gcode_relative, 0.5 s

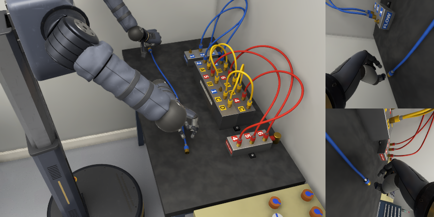R 420 -239 918, -19 -59 -79, 94 -33 1, 10, tips 15 29 124, 15 64 125, 7 44 74, -10 40 66, -21 39 60. L 528 392 918, 8 61 -79, -99 11 -2, 10, tips 15 -29 125, 15 -65 125, 6 -44 74, -10 -40 66, -21 -39 59. Base. Camera 9 -914 1888, 28 63 -72, 91 -41 0

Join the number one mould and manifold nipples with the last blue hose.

T1 G91 G1 X-4.7 Y1.0 Z-19.7 A-3.0 B1.3 C1.0 S10.4
T2 G91 G1 X-0.5 Y9.4 Z-19.1 A3.1 B0.9 C-1.1 S10.3
